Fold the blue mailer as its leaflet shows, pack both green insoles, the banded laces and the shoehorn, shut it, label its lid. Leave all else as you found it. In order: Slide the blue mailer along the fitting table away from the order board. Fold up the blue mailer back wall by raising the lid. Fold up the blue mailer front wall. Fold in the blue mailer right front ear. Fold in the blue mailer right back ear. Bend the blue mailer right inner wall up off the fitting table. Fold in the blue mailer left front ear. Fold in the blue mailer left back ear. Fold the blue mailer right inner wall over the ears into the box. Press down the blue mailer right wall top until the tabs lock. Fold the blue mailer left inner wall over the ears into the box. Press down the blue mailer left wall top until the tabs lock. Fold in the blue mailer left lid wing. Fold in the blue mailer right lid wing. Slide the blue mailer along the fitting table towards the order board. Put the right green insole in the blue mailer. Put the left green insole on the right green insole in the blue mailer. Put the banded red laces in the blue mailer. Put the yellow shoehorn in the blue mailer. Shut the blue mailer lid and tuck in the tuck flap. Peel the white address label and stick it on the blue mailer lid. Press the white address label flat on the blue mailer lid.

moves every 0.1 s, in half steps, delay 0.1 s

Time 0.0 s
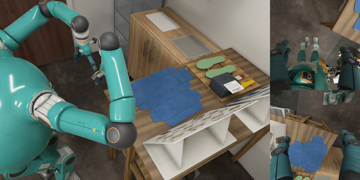C548 R487658391501600500425501566126t500425646i512574647m488574647e500635327 L450676448500600499575500434126t500575645i512426647m488426647e399629501

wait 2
B500502498
B501504495
B502505493
B502507491
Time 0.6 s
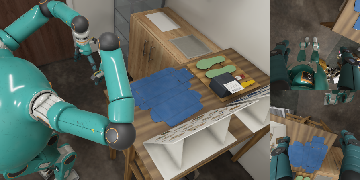C548 R486658391501600500425501567126t500425646i512574647m488574647e499635327 L450676448500600499574500433126t500575645i512426647m488426647e400629501

B502509489
B502511486
B503512484
B504513482
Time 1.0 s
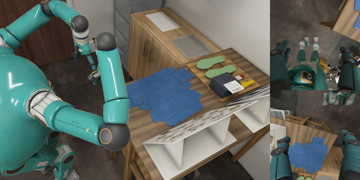C548 R484658390501600500428501569126t500425646i512574647m488574647e495635326 L450676448500600499572500431126t500575645i512426647m488426647e401629503

B504515480
B505517478
B505519476
B505520474
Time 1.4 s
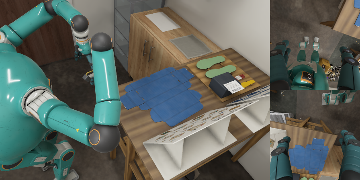C548 R480658389501600500432501573126t500425646i512574647m488574647e487635325 L450676450500600500568500426126t500575645i512426647m488426647e404629507

B506522472
B507523470
B507524468
B507526466
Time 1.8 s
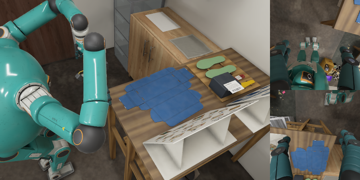C548 R474658389501600500439501579126t500425646i512574647m488574647e476635324 L449676452500600500561500421126t500575645i512426647m488426647e409629513

B507528464
B508529463
B509530461
B509531460
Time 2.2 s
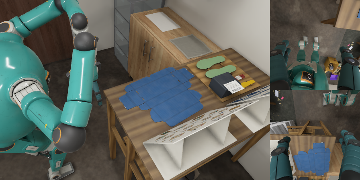C548 R467658389501600500448501585126t500425646i512574647m488574647e462636324 L448676454500600500552500415126t500575645i512426647m488426647e415629519

B509532458
B509533457
B510534455
B510535454
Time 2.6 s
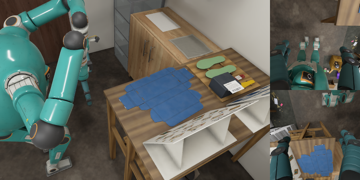C548 R458658390501600500459501591126t500425646i512574647m488574647e446636326 L448676457500600500541500409126t500575645i512426647m488426647e423629525

B511536453
B511536452
B511537451
B511538451
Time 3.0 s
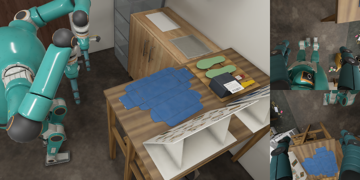C548 R449658392501600500472501596126t500425646i512574647m488574647e428636331 L449676460499600500527500404126t500575645i512426647m488426647e433629531

B511539449
B511539449
B512539448
B512540447
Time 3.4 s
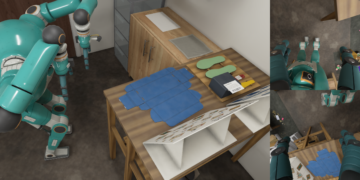C548 R439658396501600500487501599126t500425646i512574647m488574647e409636338 L449676463499600500512500401126t500575645i512426647m488426647e445629536

B512540447
B512541447
B512542447
B512542446
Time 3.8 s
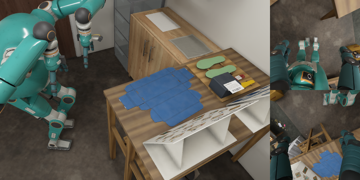C548 R430658401501600499503500600126t500425646i512574647m488574647e391636349 L451676466499600500497500400126t500575645i512426647m488426647e458629539

B512541446
B513540446
B513541446
B512541446
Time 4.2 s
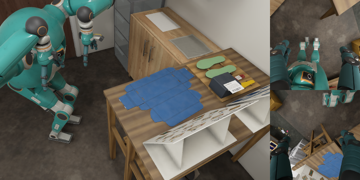C548 R422658408501600499519500598126t500425646i512574647m488574647e375636364 L453676469499600500480500402126t500575645i512426647m488426647e471629540

B511540448
B512540448
B512540448
B512540448
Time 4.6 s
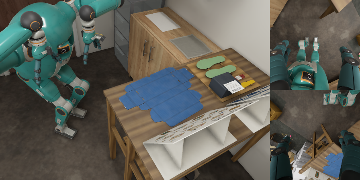C548 R415658417501600499534500594126t500425646i512574647m488574647e362636380 L455676471499600500465500406126t500575645i512426647m488426647e484629539

B512539449
B511538450
B511537451
B511537451
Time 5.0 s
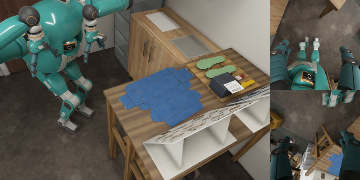C548 R410658426500600499548501588126t500425646i512574647m488574647e351636397 L457676474499600500451500413126t500575645i512426647m488426647e497629535

B511536452
B510536454
B509534456
B509533457
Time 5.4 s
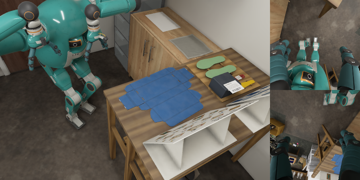C548 R406658435500600499560501580126t500425646i512574647m488574647e344636415 L460676475499600500440500420126t500575645i512426647m488426647e508629531

B509532458
B509531459
B509530461
B508529463
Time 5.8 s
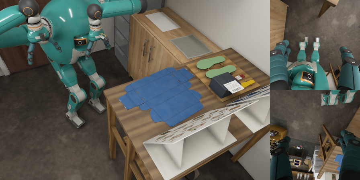C548 R404658443500600499570501572126t500425646i512574647m488574647e340636431 L462676476499600500430500429126t500575645i512426647m488426647e517629525

B508527464
B507526466
B507525468
B506524469
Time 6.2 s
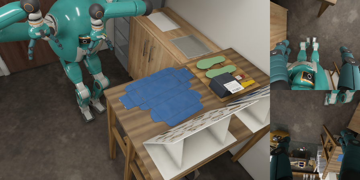C548 R403658450500600499577501564126t500425646i512574647m488574647e338635445 L464676477500600500423500436126t500575645i512426647m488426647e524629520

B506522472
B506520473
B505518476
B505517478
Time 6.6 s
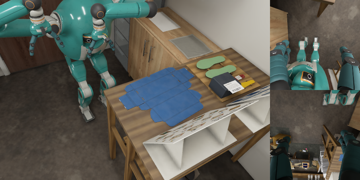C548 R402658455500600499582501557126t500425646i512574647m488574647e337635457 L466676477500600500418500443126t500575645i512426647m488426647e530629515

B504516480
B504514481
B503512484
B503511486
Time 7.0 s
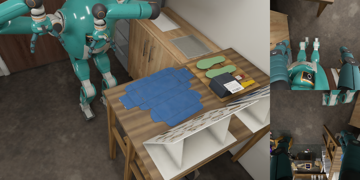C548 R403658459500600499585501552126t500425646i512574647m488574647e338635465 L468676478499600500415500448126t500575645i512426647m488426647e533629511

B502509488
B502507490
B501506493
B501504495
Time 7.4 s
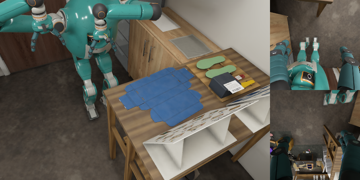C548 R403658462500600499587501549126t500425646i512574647m488574647e338635470 L468676478500600500413500451126t500575645i512426647m488426647e535629508

hold
hold
hold
hold
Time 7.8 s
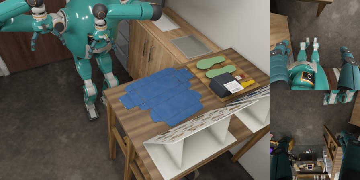C548 R403658462500600499587501549126t500425646i512574647m488574647e338635471 L468676478500600500413500452126t500575645i512426647m488426647e536629508

hold
hold
L498500500
L494502504502500504500
L490504510506502508500
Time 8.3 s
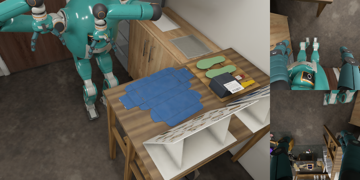C548 R403658462500600499587501549126t500425646i512574647m488574647e338635471 L468676478500600500413500452126t500575645i512426647m488426647e535629508

L484504514508502512500e504500502
L478506518512502516500e506498504
L472504522514502522500e508506502
L466502526516502526500e514510504
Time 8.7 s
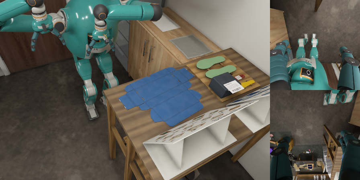C548 R403658462500600499587501549126t500425646i512574647m488574647e338635471 L465677481491599506412495452126t500575645i512426647m488426647e536630508

L462498530518500530500e514510504
L456494535522498536500e516514504
L450486537524496540500e520516506
L450478535527494542500e518514506
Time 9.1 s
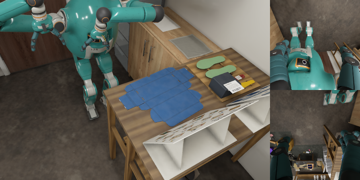C548 R403658462500600499587501549126t500425646i512574647m488574647e338635471 L456677487470593520415483451126t500575645i512426647m488426647e539632509

L448468529529490546500e522516508
L446458525531486550500e524522508
L448446517533482552500e524522510
L454438503533478552500e524522508
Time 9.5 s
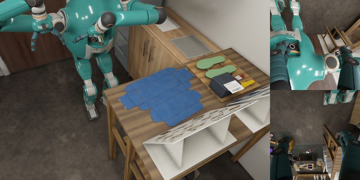C548 R403658462500600499587501549126t500425646i512574647m488574647e338635471 L444669494440572534427467440126t500575645i512426647m488426647e544635510

L460432486535472552500e526522510
L468428470539464552500e528522514
L479430452541458550500e526522514
L493432436541454546500e528524516
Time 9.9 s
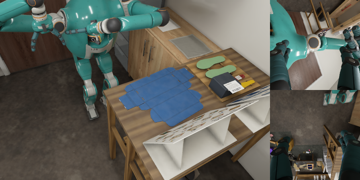C548 R403658462500600499587501549126t500425646i512574647m488574647e338636471 L434654492412535532456463418126t500575645i512426647m488426647e549640513

L507444418544450539500e526522516
L523458400548444535500e526520518
L539476390550442529500e526516520
L553500385554440523500e526512522
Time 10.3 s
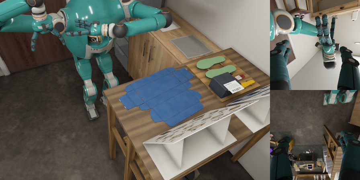C548 R403658462500600499587501549126t500425646i512574647m488574647e338635471 L435641474400501501499486401126t500575645i512426647m488426647e554643516

L565520385556440517500e526508524
L579544389560440511500e522506522
L593568395562438507500
L609584401562436499500e520506522
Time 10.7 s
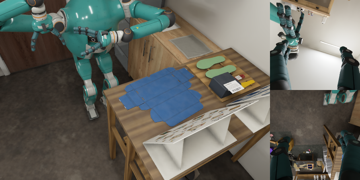C548 R403658462500600499587501549126t500425646i512574647m488574647e338635471 L449645448410497457540529413126t500575645i512426647m488426647e560645521

L625588406556436491500e516496520
L641588414554436483500e512490518
L649572428546438479500e508494512
L649564446542444477500e506490510
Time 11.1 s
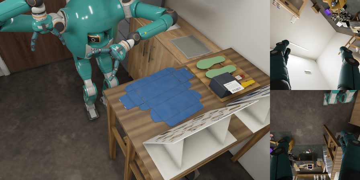C548 R403658462500600499587501549126t500425646i512574647m488574647e338635471 L476664428439526425574553459126t500575645i512426647m488426647e563645525

L648552464542448477500e504490508
L642542484542454477500e502488506
L632542506542458479500e502488506
L620538523544464481500e502486506
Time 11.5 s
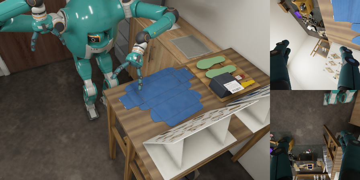C548 R403658462500600499587501549126t500425646i512574647m488574647e338635471 L508677420476558422589546506126t500575645i512426647m488426647e564643527

L608528535544468485500e502488506
L593524543542472489500
L581520551542476493500
L567516555540482496500
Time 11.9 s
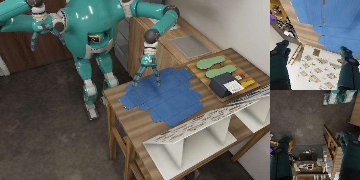C548 R403658462500600499587501549126t500425646i512574647m488574647e338635471 L532684427500581441587529539126t500575645i512426647m488426647e565641529

L557510555536484496500
L547506555534486498500
L537500552532490502500
L531498548528492502500
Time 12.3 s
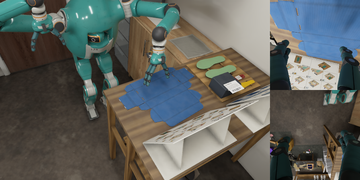C548 R403658462500600499587501549126t500425646i512574647m488574647e338635471 L545687440508594466582514555126t500575645i512426647m488426647e565638530

L525496542524494502500
L518496536520496502500
L512496530518496502500
L510496524514496502500
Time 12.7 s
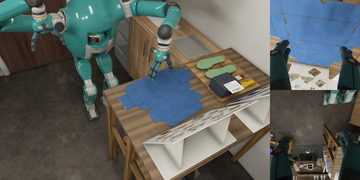C548 R403658462500600499587501549126t500425646i512574647m488574647e338635471 L551687449507598484579505561126t500575645i512426647m488426647e565637531

L506498518510498502500
L504498510
hold
hold
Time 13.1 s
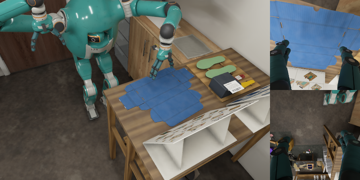C548 R403658462500600499587501549126t500425646i512574647m488574647e338635471 L552686454506599491578501562126t500575645i512426647m488426647e565637531

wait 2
R502502502502498498500
R506502504504494496500
R512504508508490494500
R518506512512488490500
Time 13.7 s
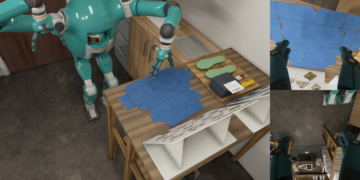C548 R403658462501600500586499551126t500425646i512574647m488574647e338636471 L552686454506599491578501562126t500575645i512426647m488426647e565636531

R524508516516484486500
R528508520520480484500
R532504524522478480500
R538502530524476474500e500518490
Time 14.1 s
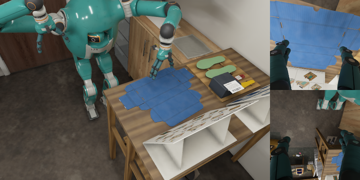C548 R408660466509599512579485559126t500425646i512574647m488574647e338637471 L552686454506599491578501562126t500575645i512426647m488426647e565636531

R542498531526472470500e502522486
R546492533528472466500e504520486
R552486535530472460500e502522488
R556476535531472454500e504524486
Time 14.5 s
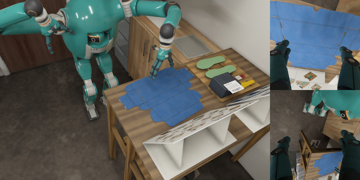C548 R418659473525591534560458568126t500425646i512574647m488574647e338640469 L552686454506599491578501562126t500575645i512426647m488426647e565636531

R558466531533474450500e506524484
R560456527533478446500e508526482
R562448521533482442500e508526482
R564440511535488438500e512528480
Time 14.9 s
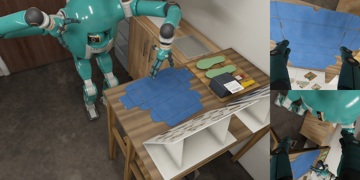C548 R431652481545566560525426563126t500425646i512574647m488574647e339644466 L552686454506599491578501562126t500575645i512426647m488426647e565636531

R564432499535496438500e514526480
R566428483535502438500e516524478
R568426467535510440500e520522476
R569432451535520444500e520522478
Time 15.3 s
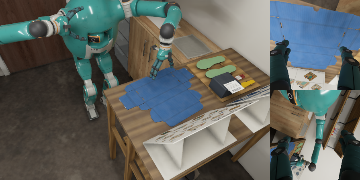C548 R445637482562523575483411542126t500425646i512574647m488574647e343650461 L552686454506599491578501562126t500575645i512426647m488426647e565637531

R571444433533528450500e522518478 Le500502500
R573458417531536458500e524516476
R577474403532542468500e528514478 Le500508498
R581500395530548480500e528508478
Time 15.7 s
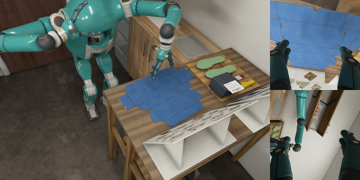C548 R461623469575480563456414525126t500425646i512574647m488574647e348654455 L552686454506599491578501562126t500575645i512426647m488426647e565636531

R587528391526550494500e532510476
R587552395520550508500e536504476
R585586401516550520500e534506478
R579610413512546532500e536496480
